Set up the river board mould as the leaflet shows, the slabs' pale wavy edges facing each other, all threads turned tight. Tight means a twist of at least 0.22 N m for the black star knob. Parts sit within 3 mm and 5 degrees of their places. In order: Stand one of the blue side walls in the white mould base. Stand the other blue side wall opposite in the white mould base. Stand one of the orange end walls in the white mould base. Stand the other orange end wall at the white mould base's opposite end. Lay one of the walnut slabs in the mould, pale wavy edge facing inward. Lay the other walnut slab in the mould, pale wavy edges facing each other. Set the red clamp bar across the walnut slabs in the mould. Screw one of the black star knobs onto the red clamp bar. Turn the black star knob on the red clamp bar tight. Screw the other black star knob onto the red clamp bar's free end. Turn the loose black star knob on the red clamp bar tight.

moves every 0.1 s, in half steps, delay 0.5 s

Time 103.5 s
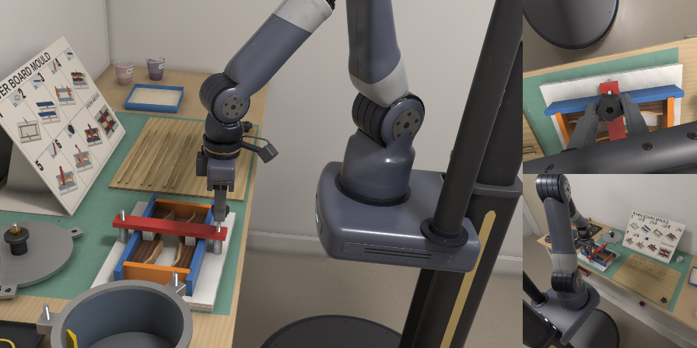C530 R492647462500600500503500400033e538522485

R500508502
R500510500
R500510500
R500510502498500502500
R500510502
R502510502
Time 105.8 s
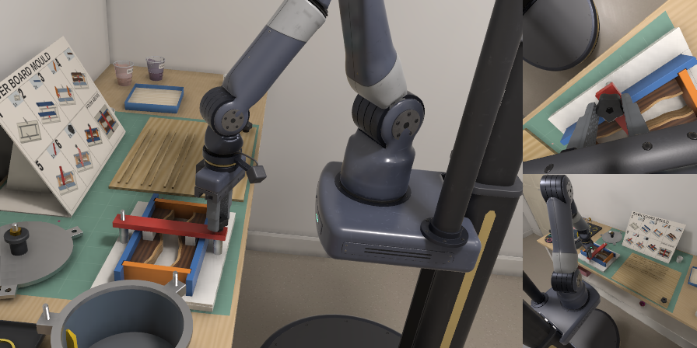C530 R491653463500600500440500420033e534525483

R500502498498610500500
R500502498498610502500
R500502498498612502500
R500502498498610502500
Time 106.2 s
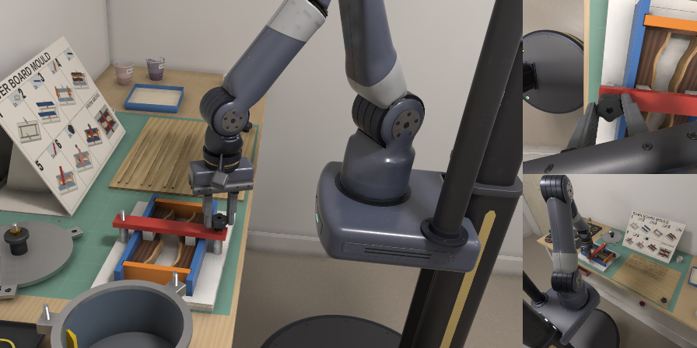C530 R491653463500600500400500491033e534525483

R500502500498610502500
R500502500498608502500
R498502500498610502500
R498502500500610502500
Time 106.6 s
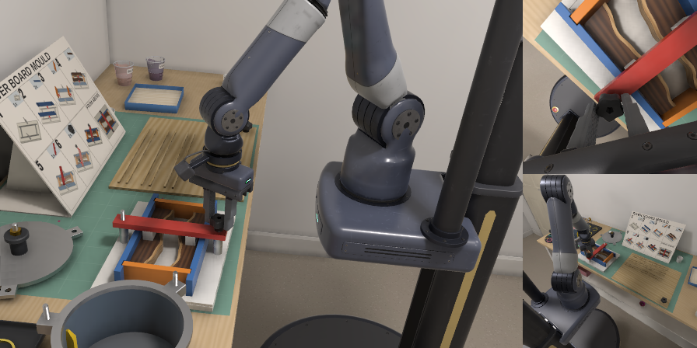C530 R492653463500600500426500567033e534525483

R498502500500612502500
R498502500498610502500
R498502500500612502500
R498502500500610502500
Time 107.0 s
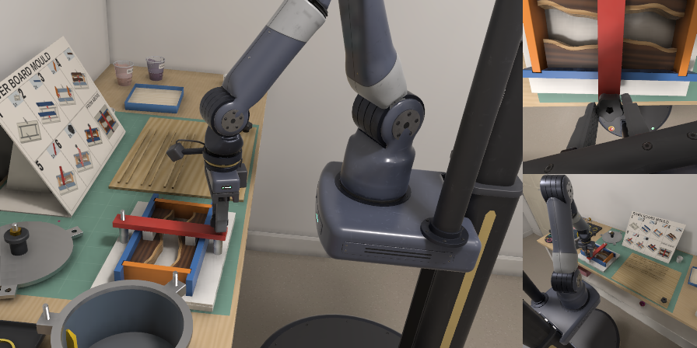C530 R492653463500600500499500600033e534525483

R498502502498610502500
R500502502500610502500
R500502502500612502500
R500502502500606502500
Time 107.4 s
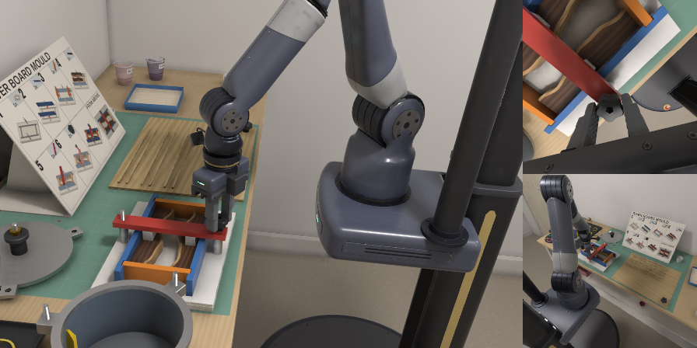C530 R492653463500600500573500568033e534525483

R500502502500588502500
R500502502500568502500
R500502502500538502500
hold
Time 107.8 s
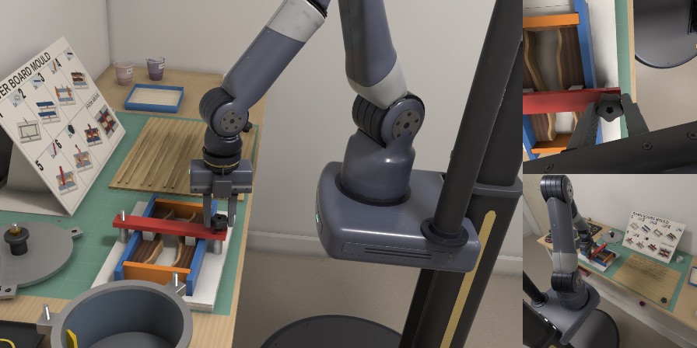C530 R491653463500600500600500491033e534525483

hold
R500500502500500500500
hold
hold
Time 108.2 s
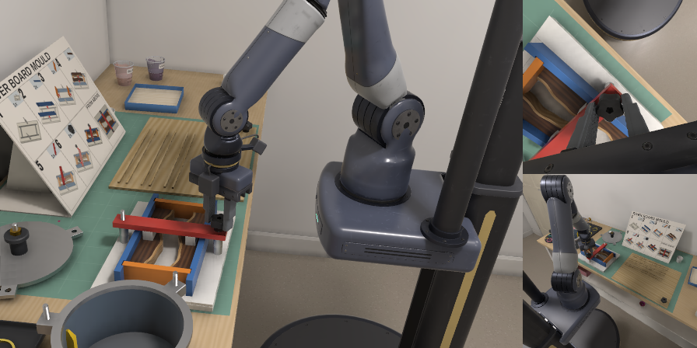C530 R491653463500600500578500437033e534525483

hold
R500500502500500500510
hold
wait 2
R502498500500498500500
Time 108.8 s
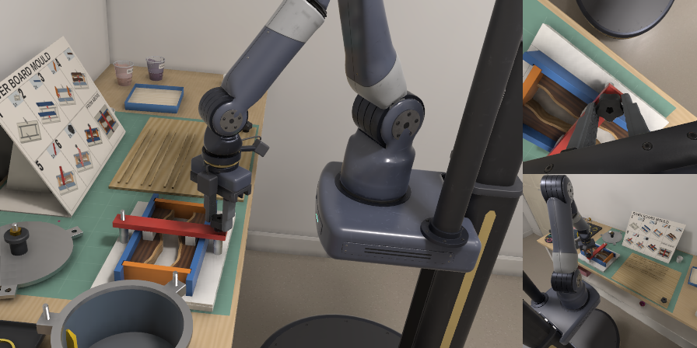C530 R491653463500600500576500436033e534525483

R502500502500480502500
R500502502500452502500
R500502502500422500500
R500500500500400500500
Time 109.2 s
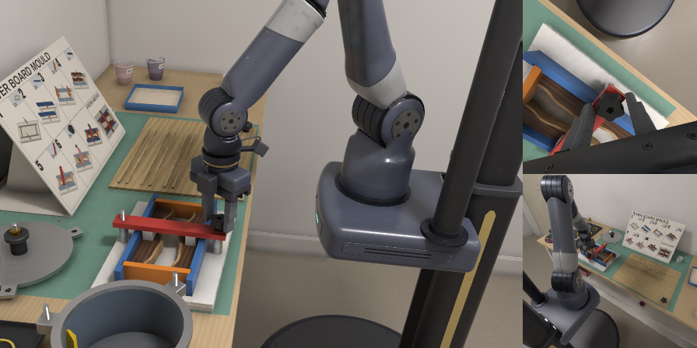C530 R491653463500600500576500435043e533525483

R500498502500390500500
R502498502500384500500
R502498502500386500500
R500500500500384500500
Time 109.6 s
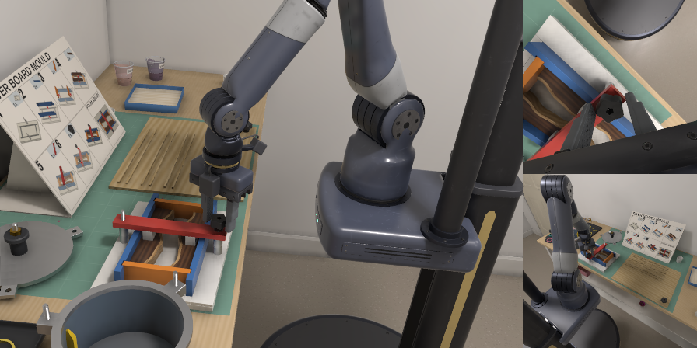C530 R491654463500600500590500457043e533525483

R500500500500386500500
R500500502500386500500
R502498502500386500500
R502498502500384500500
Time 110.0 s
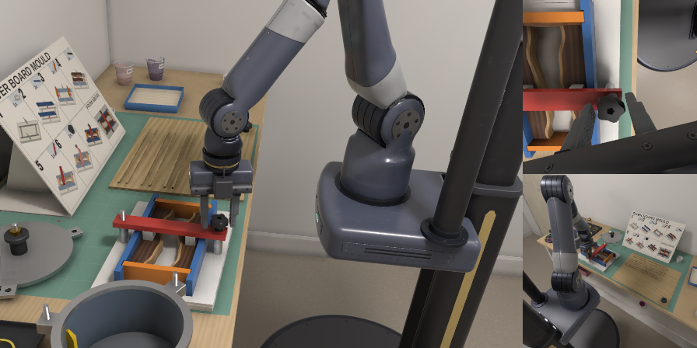C530 R491654463500600500592500539043e534525483

R502500502500386500500
R500500502500386500500
R500498502502386500500
R502498500502386500500
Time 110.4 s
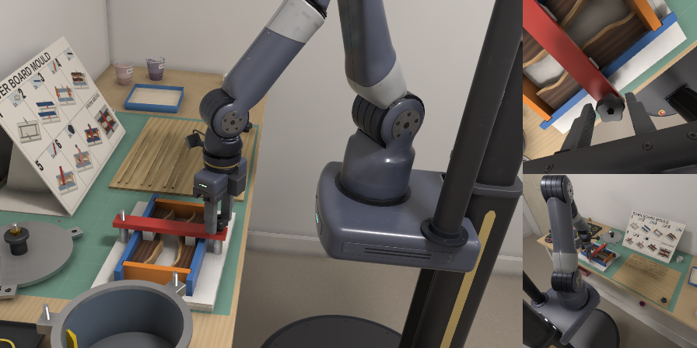C530 R491654463500600500529500596043e533525483

R502500500500384500500
R500500502500386500500
R500498504500388500500
R500498502500386500500
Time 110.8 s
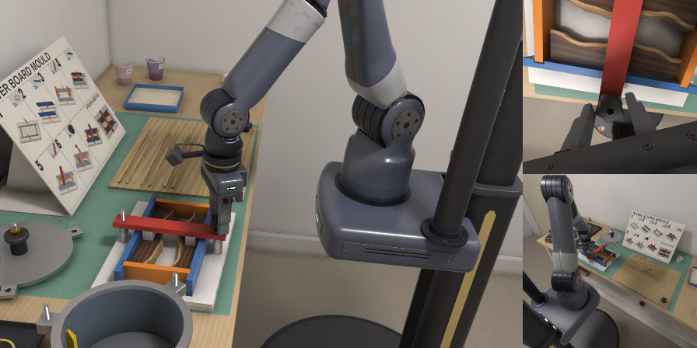C530 R491654463500600500446500584043e533525483

R502500502500384500500
R502500502500386500500
R500500502500396500500
R500498502500412500500
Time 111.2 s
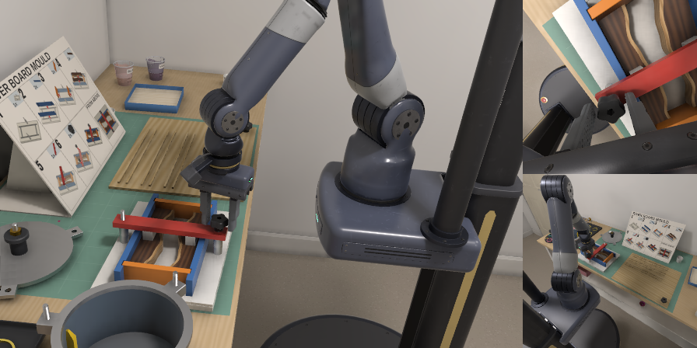C530 R491654463500600500401500513043e533525483

R500498502500438500500
R500498502500458500478
R502500500500478500500
R502500500
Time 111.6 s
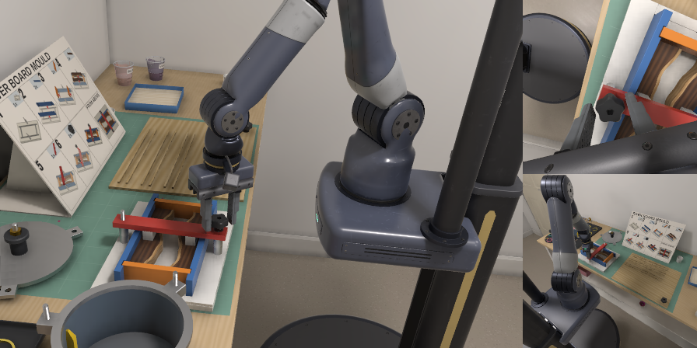C530 R491654463500600500426500433043e533525483

hold
hold
R500500502500520502500
R500500502500546502500
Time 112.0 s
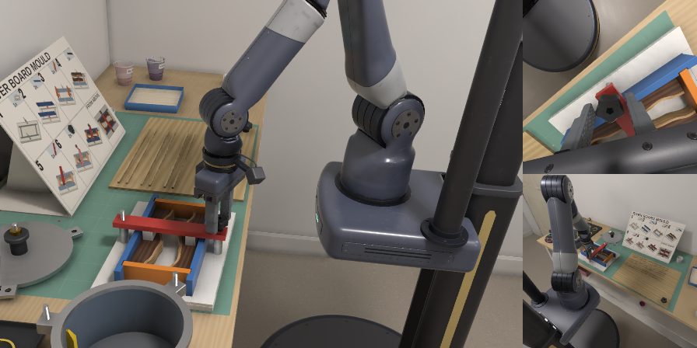C530 R491654463500600500461500408038e533525483

R500500502500574500500
R500500502500596500500
R502500502500606502500
R502500500500608502500
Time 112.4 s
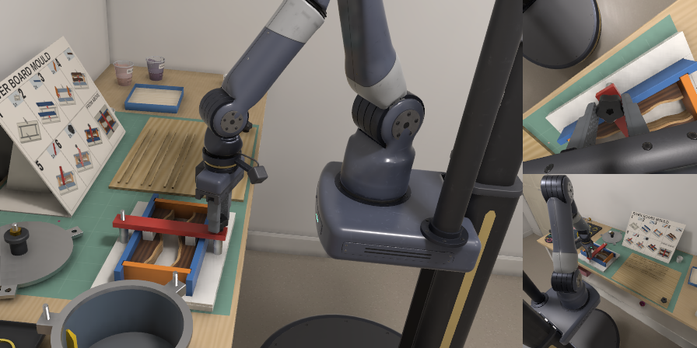C530 R491654463500600500460500408033e533525483

R502500500498608500500
R502500500498610500500
R500500500500610502500
R500500500498610502500
